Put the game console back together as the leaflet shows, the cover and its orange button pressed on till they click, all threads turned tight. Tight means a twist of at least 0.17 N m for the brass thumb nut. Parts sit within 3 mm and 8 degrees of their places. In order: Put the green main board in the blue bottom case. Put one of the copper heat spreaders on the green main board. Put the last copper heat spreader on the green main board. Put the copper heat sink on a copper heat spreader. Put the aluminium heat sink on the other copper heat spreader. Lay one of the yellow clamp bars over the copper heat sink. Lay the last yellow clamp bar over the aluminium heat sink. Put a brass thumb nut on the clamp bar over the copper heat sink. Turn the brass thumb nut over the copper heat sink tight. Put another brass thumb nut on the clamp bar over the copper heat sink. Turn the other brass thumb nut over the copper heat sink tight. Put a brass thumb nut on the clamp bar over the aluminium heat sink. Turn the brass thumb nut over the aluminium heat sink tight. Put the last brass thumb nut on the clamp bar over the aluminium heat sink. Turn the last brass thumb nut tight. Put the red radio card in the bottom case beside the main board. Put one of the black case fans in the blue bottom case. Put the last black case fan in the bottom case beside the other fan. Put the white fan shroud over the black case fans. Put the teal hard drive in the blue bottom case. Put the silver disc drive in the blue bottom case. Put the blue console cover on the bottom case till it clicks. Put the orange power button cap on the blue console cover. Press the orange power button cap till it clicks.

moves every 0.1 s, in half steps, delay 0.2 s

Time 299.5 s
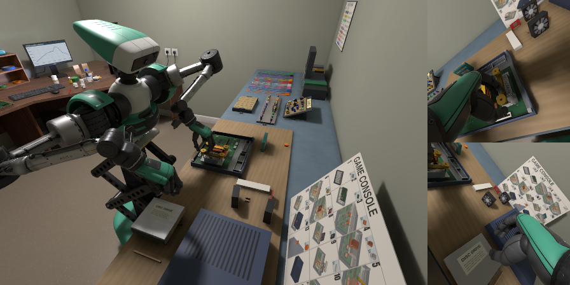C534 R461620366500600500600500509032t515523625i523571626m506570626r490540566l478539560e354588354 L485642449498600499400498509032t515476625i523430626m506430625r491460566l479461559e497562523

L497500501503432502500t500494498i500503499m500503499l500500499
L499498502502472501500t501490497i500503498m500502498r500500497l501500498
L499502502502494501500t502487496i499505498m500505498l501500497
Lr500500497
Lr499500497l501500497
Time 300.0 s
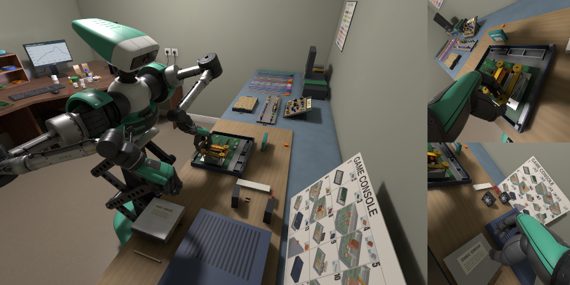C534 R461621366500600500600500509032t515523625i523571626m506570626r490540566l478539560e354587354 L485642449499600499419499441019t515470624i524436625m506436625r491460565l479461558e495563507

L501498503500508500500
L501498503500546500500t501489497r500500497l500500498e500482528
L501500503500588500500r500499497l500500498
L501498503500610500500e500476579
L501498503500614500500i500505499r500499498l500499498
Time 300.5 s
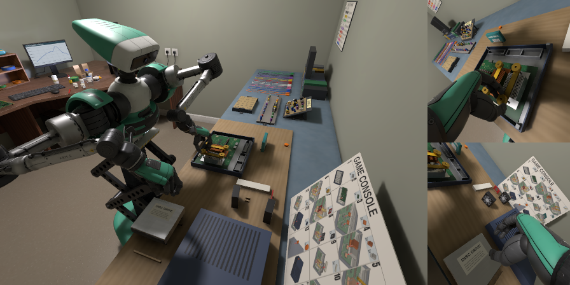C534 R461621366500600500600500509032t515523625i523571626m506570626r490540566l478539560e354588354 L485642449499600500412499452018t515469624i523436625m506437624r490460560l479461554e495562508

L501498503498614499500e495492615
L501498503498614499500
L499500502498616499500t500488497r499499499l500499499e481510623
L499500502500614500500
L499498502499598502500e475502574
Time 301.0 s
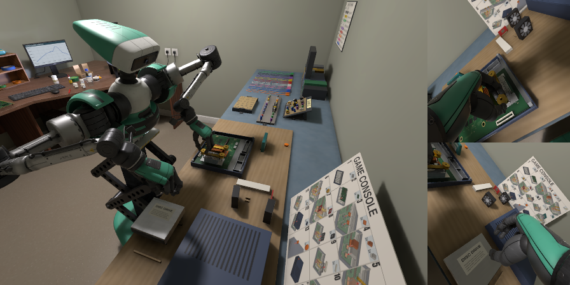C534 R461620366501600500600499509032t515523625i523571626m506570626r490540566l478539560e354588354 L485642449499600501412499548017t516469624i524436625m506437624r490459557l479460552e495559534

L500500500497580501500t499490497i499507498m500505498r500499499l500499499e479486536
L500500500497572501500
L500498500497568501500
L502500501497564501500e506532517
L500500500500562500500e519570518
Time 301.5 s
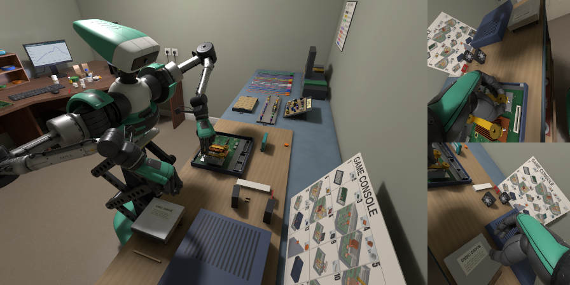C534 R461620366500600500600500509032t515523625i523571626m506570626r490540566l478539560e354588354 L485642450499600501476499597017t515468624i524435625m506436625r490458556l478458551e489557549

Re500498500 L500500500500564500500t501491498i499506499m500504499e524592514
L500500500500578500500t501490497m500505498e527606497
L500500500500594500500
L500500500500606500500
L500500500500612500500i499507498
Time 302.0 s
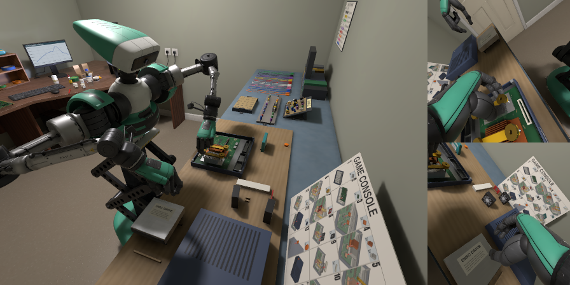C534 R461620366500600500600500509032t515523625i523571626m506570626r490540566l478539560e354588354 L486642449499600501528500596018t514468624i524436625m507436625r490457556l478458550e493574552

L500500500499614502500
L499500502500616500500e520514400
L497500501500616500500
L497500501501612498500t501492498i499504499m500503499e503488400
L499500502501578498500t501496500i500501500m500501500
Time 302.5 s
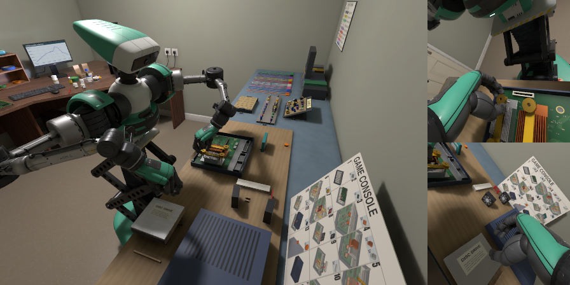C534 R461621366500600500600500509032t515523625i523571626m506570626r490540566l478539560e354588354 L486642449498600500595502531017t514469624i524436625m507436624r490457556l478458550e500584532

L501500503t500499500i500499500m500499500
L502502504501472498500t500500499i500499500m500498500e501496522
L502502504500420500500t500501499i500498500m500497500
L502500504500392500500t500502500i500497500m500497500e495496595
L501498503500386500500t500504500i500496500m500496500
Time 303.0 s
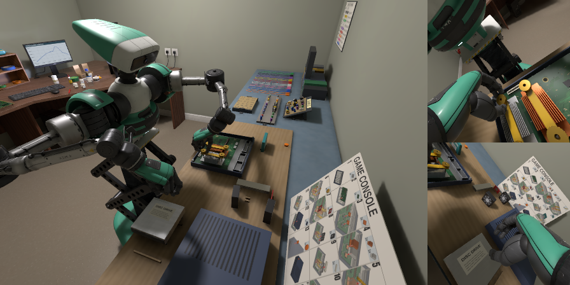C534 R461621366500600500600500509032t515523625i523571626m506570626r490540566l478539560e354587354 L486642449499600500596501474020t514471624i523436625m507435624r490457556l478458550e501583520

L499498502500384500500t500503500e480482604
L499498502500384500500t500503500i500498500r500500501l500500501
L500496500497392501500t501502500r500500503l500501503e471472585
L500496500497400501500r500501504l501503504e470458566
L499498502498408499500r500502506l501501504e473446542
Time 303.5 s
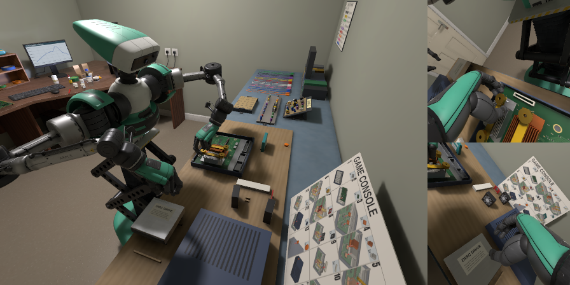C534 R461621366500600500600500509032t515523625i523571626m506570626r490540566l478539560e354588354 L486642450499600501581500558028t514474624i523431625m507430625r490457556l478458550e497580544

L497496501498418499500r500501504l501500502
L496496500498428499500r500499503l500500502e482446510
L496498500497432501500r500500502e486448496
L498498499499430502500r500500502l500500502
L498500499500428500500m500500501
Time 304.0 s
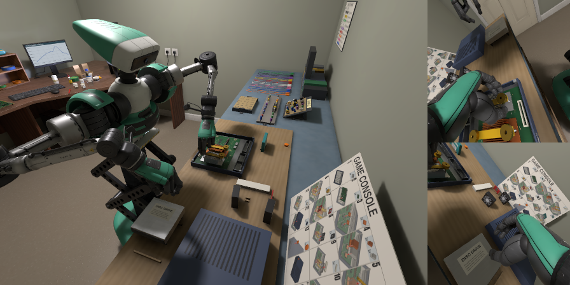C534 R461620366500600500600500509032t515523625i523571626m506570626r490540566l478539560e354587354 L486642450499600501505499600030t515476624i524431625m507430625r490459563l478460556e491568554

L498498499500424500500r500500502l501500502
L498498499500412500500e520498451
L499498497501396498500r500501501
L500498496501386498500l500500501e528488389
L500498496501384498500e522490376
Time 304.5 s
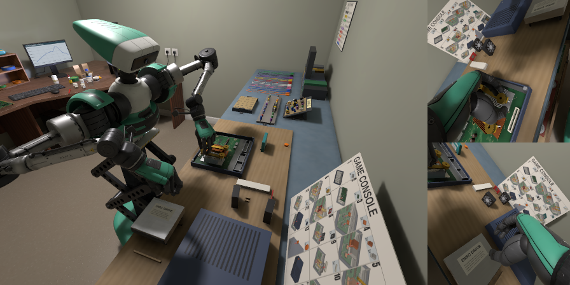C534 R461620366500600500600500509032t515523625i523571626m506570626r490540566l478539560e354588354 L485642450498600500449499586030t515476624i524431625m507430626r490459565l479460558e493564548

L499500497501386498500e513498375
L498500499503386499500t500499501i500502500m500503500
L497500501503386502500t500494501i500507500m500509500e498512397
L497500501503390502500t500492500i500508500e488498410
L498498499502426501500t501495499i500503500m500503499r500500499
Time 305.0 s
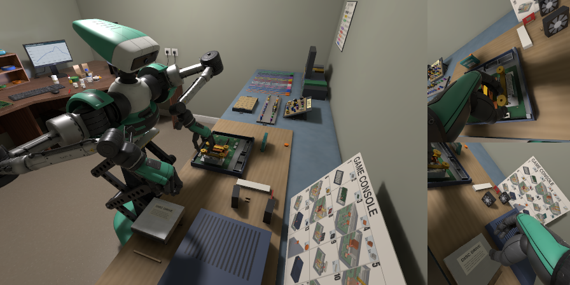C534 R461620366500600500600500509032t515523625i523571626m506570626r490540566l478539560e354587354 L486642449499600499400499492030t515476624i524431625m507431626r490460566l479461559e497564519

L498498499503468499500t502491497i500502499m499502498r500500497l500500498e495494474
Lt503487496i499503498m499504497l501500497
Lt502489497r500500497
L502498501501504503500t502489497i499505499m500506498r500500497l501499498
L502498501499538502500r500500497l500500498
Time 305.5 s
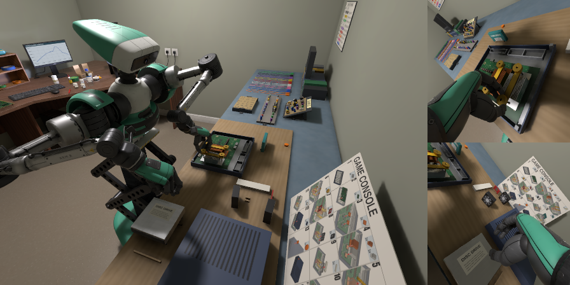C534 R461620366500600500600500509032t515523625i523571626m506570626r490540566l478539560e354588354 L485642449500600500418500442018t514470624i524437625m506437625r490460564l479461558e495563506

L501498503500576500500r500500497l500500498
L501498503500598500500t501488497m500504499r500500497l500500498e500474570
L499498502500602500500l500499498
L499498502498602499500
L499498502498598499500t499490498r500499499l500500499e494498605
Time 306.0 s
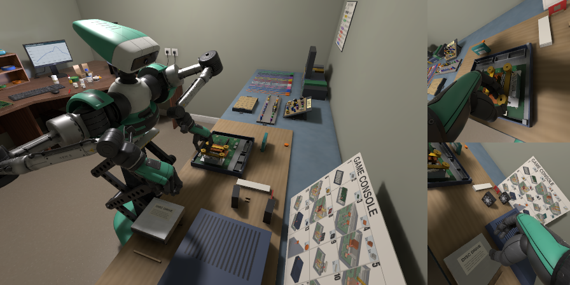C534 R461620366500600500600500509032t515523625i523571626m506570626r490540566l478539560e354588354 L485642449499600500403499475017t515470624i523437625m506439624r490460560l479460555e496560515

L499498502500568500500t500497499i500502499m500501499
L499498502500526500500t500501500i500500499m500500499r500500501l500500501
L498500499499470502500t500502500i500499500m500499500l500500501
L498500499499426502500t500503500m500498500e506498422
L498500499500402500500t500503500i500498500m500497500
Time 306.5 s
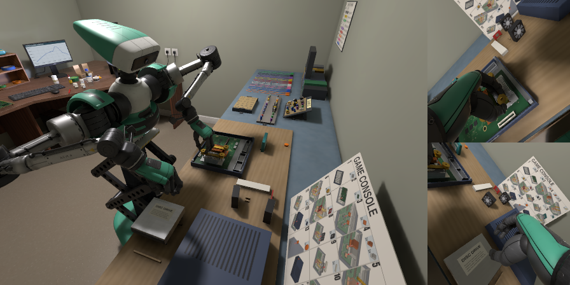C534 R461620366500600500600500509032t515523625i523571626m506570626r490540566l478539560e354588354 L486642450499600501412499548018t515470624i524436625m506438625r490459558l478460553e495559534

L498500499500396500500t500497500i500502500m500499500r500500507l501501506e500510398
L498500499502394501500t500495500i500504500m500499501
L501500498502400501500m500499501
L498500499502434501500t500501500
L498500499502472501500t502495499m500502499
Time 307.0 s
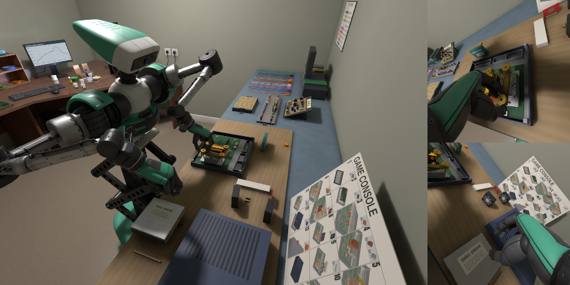C534 R461621366500600500600500509032t515523625i523571626m506570626r490540566l478539560e354588354 L485642449499600499405499470020t515471624i524436625m506435625r490460565l479461558e496561513

Lt503489497i499503498m500504498r500500497l500500498
L499500502500498500500i499504499
Lt503492498i499503499r500500497l501500497
Lt503492498i499505499r500500497
L502498501500506500500l501500498
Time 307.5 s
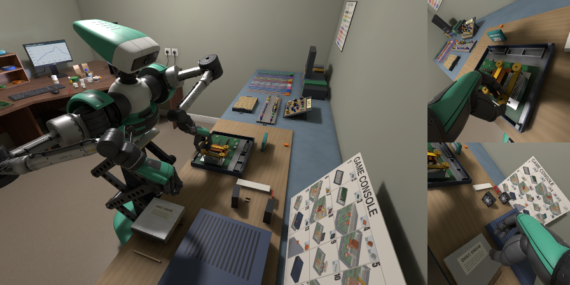C534 R461620366500600500600500509032t515523625i523571626m506570626r490540566l478539560e354588354 L485642449498600500417499444018t514470624i524437625m506437624r490460564l479461558e496564507

L502498501500542500500t502491498r500500497l500500498e498482522
L502500501500584500500l500500498
L501498503498608499500t501489497m500502500r500500497l500500498
L501500503498614499500t501488497i499506498l500499498e501484605
L501500503498616499500r499499498l500499498
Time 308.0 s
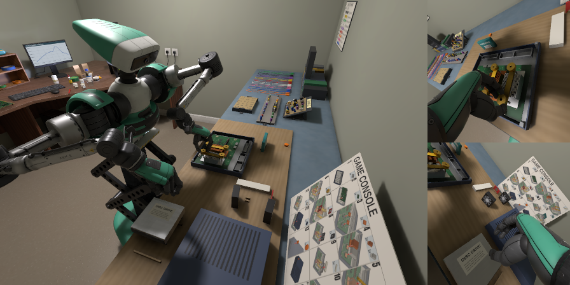C534 R461620366501600500600499509032t515523625i523571626m506570626r490540566l478539560e354587354 L485642449498600500405499470018t515470624i523437625m506438624r491460560l479460554e496562512

L499498502498612499500t500490497m500503499e485500619
L499498502498576499500t500496499i500502500m500501500r500500501l500501500
L502498501498528499500t500501500i501500500m500499500l500501501
L501500498499466502500t500502500i500499500m500499500
L499500497501416503500t500502500i500499500m500498500e512494409
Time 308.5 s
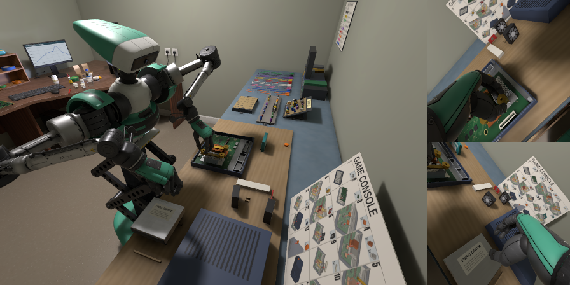C534 R461621366500600500600500509032t515523625i523571626m506570626r490540566l478539560e354588354 L485642450499600500419499559017t516469624i523435626m506438625r490459557l479460552e494560538

L499500497502390501500t500502500i499498500m500497500
L499500497500384500500t499500500i500503500m500501501r500500508l500500507e505508385
L499500497500382500500i500506500m500504501
L500498500503388499500e498520413
L498500499503424499500t500498500i500502500m500501500
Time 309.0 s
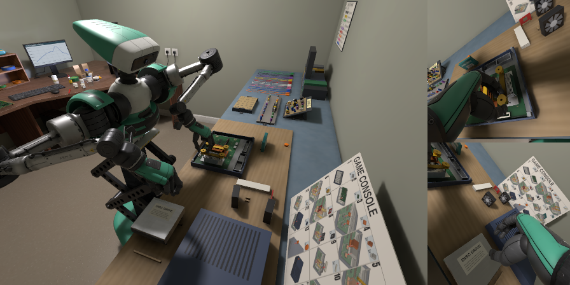C534 R461621366500600500600500509032t515523625i523571626m506570626r490540566l478539560e354588354 L486642449498600500400498506023t516472624i523434626m506435625r490460559l478461553e496561519

L498500499t501492498i500502498m500502498r500500499l501500499
Lt502488497i499504498m500505497r500500497l501500497
Lt502487497i499506498m500506497
Lr500500497l501500497
Lt501490498i499505499r500500497
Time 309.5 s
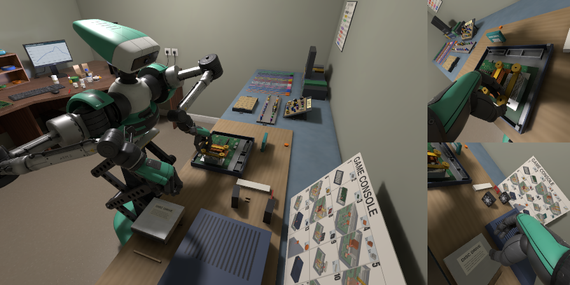C534 R461621366500600500600500509032t515523625i523571626m506570626r490540566l478539560e354588354 L486642449499600500417499445018t515471624i524438625m506437625r490460565l479461558e496564507

L499498502500520500500t500492498i499504499m500505498l500500498
L499498502500562500500r500500497l500500498
L501498503500596500500l500500498e504478572
L501498503500610500500t500491497r499500497l500499498
L501498503498612499500t500489497i499505498m499505498l500499498e496484609
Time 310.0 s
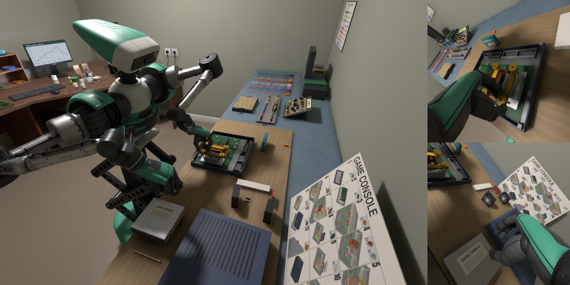C534 R461621366500600500600500509032t515523625i523571626m506570626r490540566l478539560e354588354 L485642449499600500408499462017t515470624i523438625m507438625r491460561l479460555e496563511

L500498504498614499500t499487497i499506498m499506498r500499498l500499498
L500498504498614499500t499488497
L500498504500614500500r500499499l500499499e476512616
L500500504500606500500t498489497i499507498r499499499e473502589
L501500503497588501500e475486555
